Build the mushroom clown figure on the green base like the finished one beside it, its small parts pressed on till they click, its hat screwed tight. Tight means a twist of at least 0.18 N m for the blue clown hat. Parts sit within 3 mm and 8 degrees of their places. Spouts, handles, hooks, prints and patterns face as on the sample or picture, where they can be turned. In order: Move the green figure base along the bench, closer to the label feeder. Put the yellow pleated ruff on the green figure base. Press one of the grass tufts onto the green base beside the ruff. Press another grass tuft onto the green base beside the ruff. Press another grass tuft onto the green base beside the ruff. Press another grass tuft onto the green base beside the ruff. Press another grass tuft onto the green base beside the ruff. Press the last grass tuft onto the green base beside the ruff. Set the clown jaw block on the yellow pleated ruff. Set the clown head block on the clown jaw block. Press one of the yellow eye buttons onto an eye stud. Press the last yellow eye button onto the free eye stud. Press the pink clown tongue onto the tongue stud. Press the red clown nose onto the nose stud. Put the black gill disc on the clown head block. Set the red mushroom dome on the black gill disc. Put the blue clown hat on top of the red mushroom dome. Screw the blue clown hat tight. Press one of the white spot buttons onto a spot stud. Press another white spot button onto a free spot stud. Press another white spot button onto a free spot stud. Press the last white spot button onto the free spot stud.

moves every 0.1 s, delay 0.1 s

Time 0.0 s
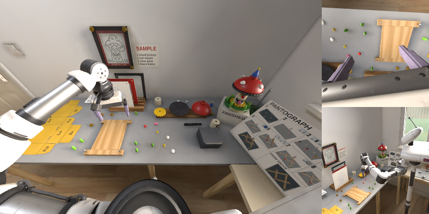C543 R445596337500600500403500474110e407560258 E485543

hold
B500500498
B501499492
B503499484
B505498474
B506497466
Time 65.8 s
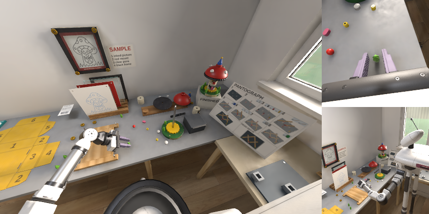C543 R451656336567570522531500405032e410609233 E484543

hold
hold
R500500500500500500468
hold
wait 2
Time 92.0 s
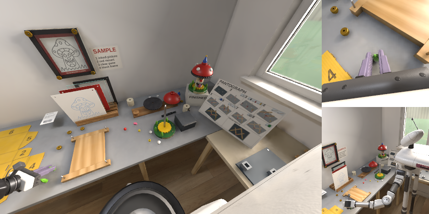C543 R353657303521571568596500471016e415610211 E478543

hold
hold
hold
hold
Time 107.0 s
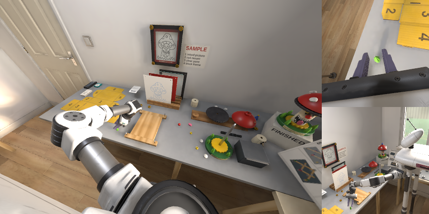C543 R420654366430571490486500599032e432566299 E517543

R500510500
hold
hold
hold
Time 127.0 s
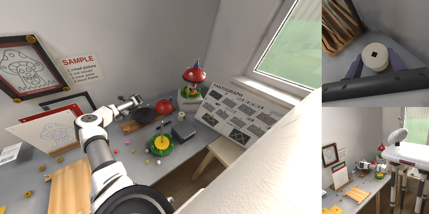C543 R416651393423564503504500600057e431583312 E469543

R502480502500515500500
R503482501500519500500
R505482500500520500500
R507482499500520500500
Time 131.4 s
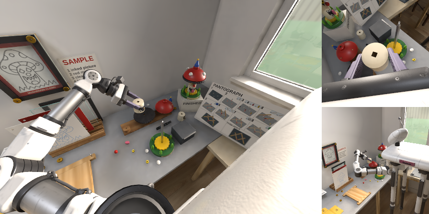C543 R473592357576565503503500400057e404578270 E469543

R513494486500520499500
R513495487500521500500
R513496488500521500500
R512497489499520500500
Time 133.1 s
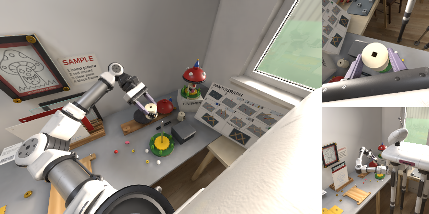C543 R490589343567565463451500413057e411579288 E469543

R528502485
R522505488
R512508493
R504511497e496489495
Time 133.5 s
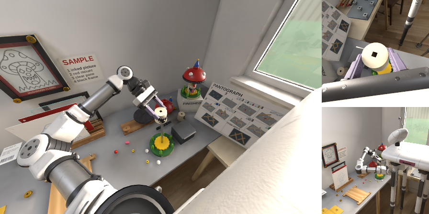C543 R502590335567564463451501413057e411581288 E469543

R500512500e496488494
R499511500
R500511500
R500510500
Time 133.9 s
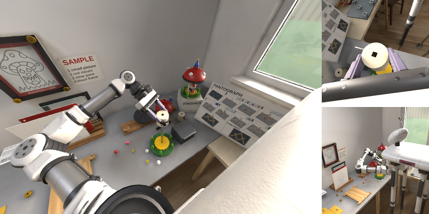C543 R504595335567564463451501413057e410578287 E469543

R500507500
hold
hold
hold
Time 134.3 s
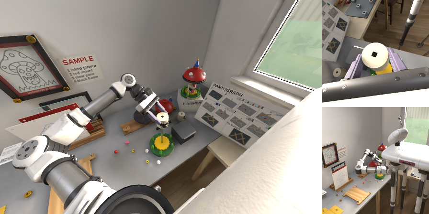C543 R504597334567564463451501413057e410580286 E469543

R500511500
R500522500
R500532499
R500535500
R500537500
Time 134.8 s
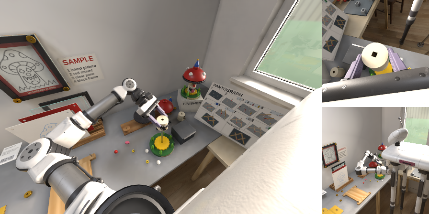C543 R504605334568564463451501413057e410584285 E469543

R500538500
R500537499e500516495
R500537499e501516496
R500537499e502514498
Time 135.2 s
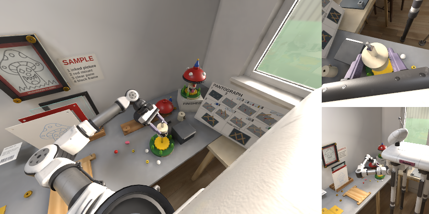C543 R504619335568564463451502413057e410592284 E469543

R500537500e503517498
R500536500e503517498
R500534499
R500526499
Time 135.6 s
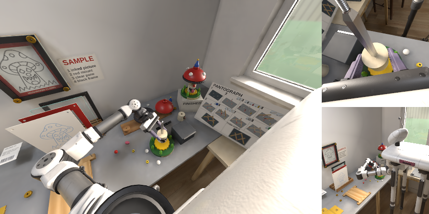C543 R503634335568564463451502413057e411599283 E469543

R500518499
R500512499
R501510499
hold
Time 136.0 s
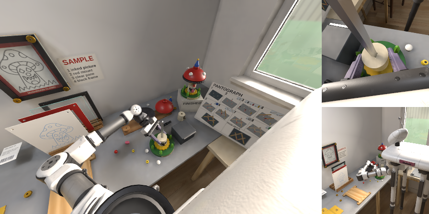C543 R503642335568564464451502413057e412603282 E469543

R501502499
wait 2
R500501499500501500512
R500500499
hold
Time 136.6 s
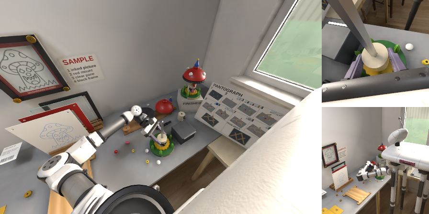C543 R503643335568564463451501413057e412603282 E469543

hold
hold
hold
hold
hold
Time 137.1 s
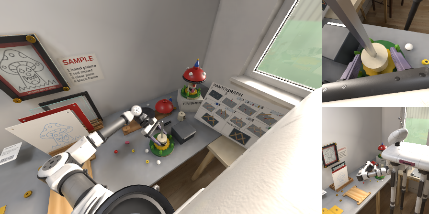C543 R503643334567564463451501413069e412603282 E469543

R493492504500500500509
R486485508
R479479512500499500500
R477478514500498500500
R482476521500493500500
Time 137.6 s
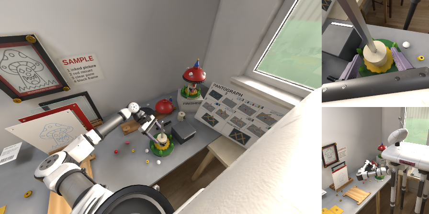C543 R499639337567564463451501413078e411600282 E469543

R492476529500487500500
R508480536500483500500
R521485541500481500500
R532490543500481500500
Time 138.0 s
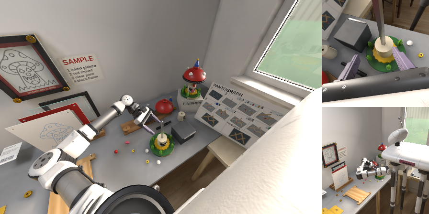C543 R495629348572564474465501406078e411596283 E469543

R537494544500481500500e512491524
R541498542500481500500
R542501541500482501500
R543504540500482500500
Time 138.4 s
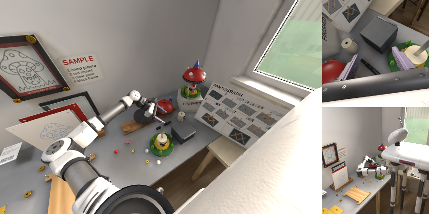C543 R509627364577564492489501401078e416593293 E469543

R544506539500482500500
R544509537500482500500
R543512536500482500500
R540516532501482500500
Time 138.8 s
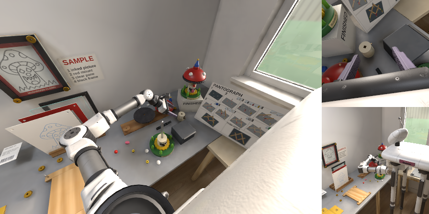C543 R527628380576564510513500401078e424590304 E469543

R535519528501483500500
R524518519501486501500
R514516512500490500500
R506510505
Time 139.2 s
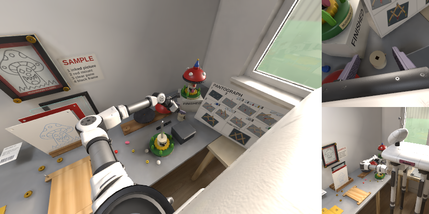C543 R541635391572564527535500406078e433586313 E469543

R502505501500498500500
hold
hold
hold
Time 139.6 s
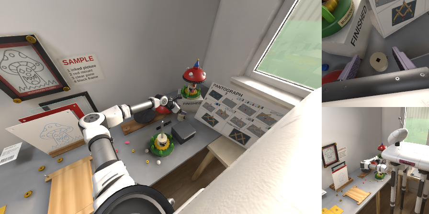C543 R542637392571564530539500408078e434585315 E469543

R501508500
R502516500
R503523499
R503524499500499500500
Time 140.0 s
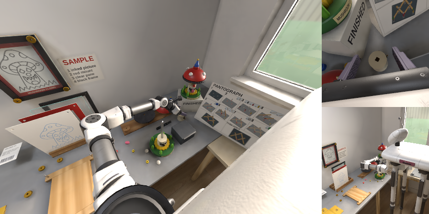C543 R543640392570564530539500408078e435586315 E469543

R502521499
R501516500
R500509500
hold
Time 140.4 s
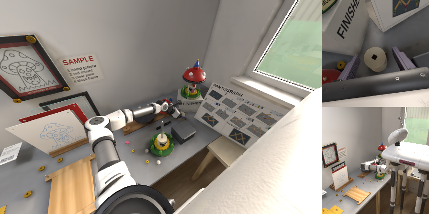C543 R543649391570564530540500408078e436590315 E469543

hold
R500499500500500500460
R500500500500500500460
R500500500500500500460
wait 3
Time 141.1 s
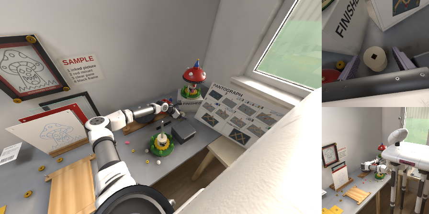C543 R543649391570564530540500408078e436591315 E469543

hold
R500500500500500500460
R500500500500500500460
R500500500500500500490
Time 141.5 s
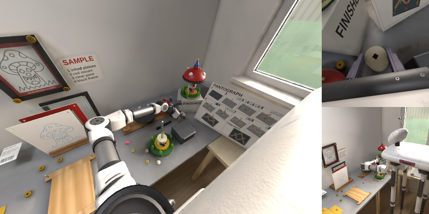C543 R543649391570564530540500408052e436591315 E469543

R500500500500500500490
R500500500500500500490
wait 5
R500489500
R500477500
R500462501
R500453500
R500446501
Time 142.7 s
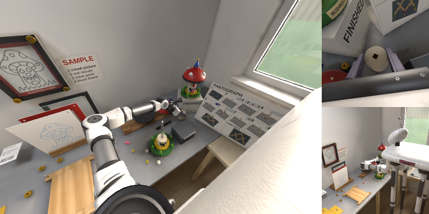C543 R543642391570564530540500408052e435586315 E469543

R500444500
R500446500
R500451500
R500461501
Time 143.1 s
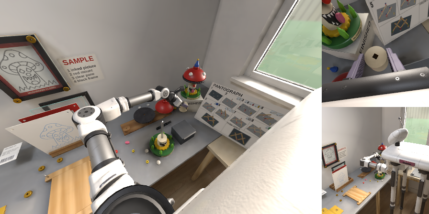C543 R543620391570565530540500408052e434574315 E469543

R500472500
R500485500
hold
hold
